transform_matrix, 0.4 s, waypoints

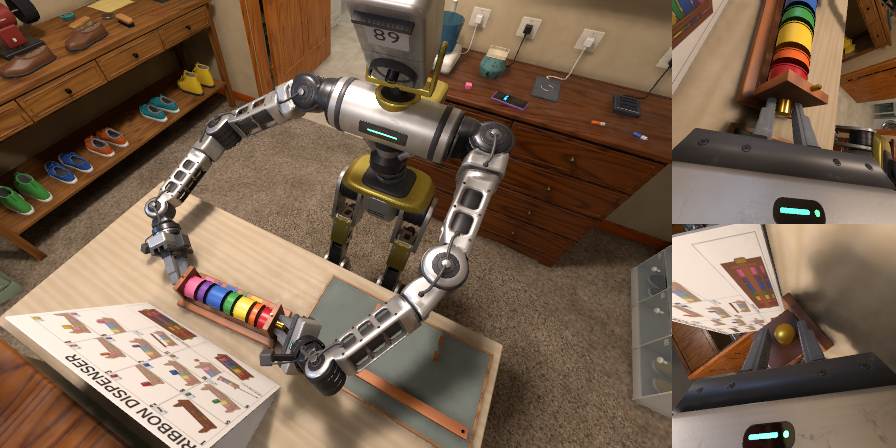R 546 -339 47, 57 76 -31, -44 -4 -90, 38. L 526 -42 52, -29 -74 -61, -86 -7 50, 23. Base. Camera 688 178 799, -53 -27 -81, -47 88 1
right matrix: 0.695 -0.436 0.571 0.546 -0.649 -0.038 0.760 -0.339 -0.310 -0.899 -0.310 0.047; gripper: 0.038
left matrix: 0.417 -0.860 -0.294 0.526 -0.673 -0.074 -0.736 -0.042 0.611 0.505 -0.609 0.052; gripper: 0.023
base: 0.000 0.000 0.000

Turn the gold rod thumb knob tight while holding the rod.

right matrix: 0.599 -0.652 0.464 0.548 -0.653 -0.062 0.755 -0.337 -0.464 -0.755 -0.463 0.046; gripper: 0.018
left matrix: 0.179 -0.982 -0.055 0.525 -0.698 -0.087 -0.711 -0.042 0.694 0.166 -0.701 0.051; gripper: 0.012
